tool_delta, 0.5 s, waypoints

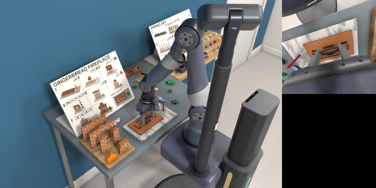R 35 1005 1027, 1 100 0, -71 0 -70, 59. Base. Camera 1060, 0 63 77, 100 0 0

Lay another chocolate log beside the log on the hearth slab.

R500498514500500500496 B500500500
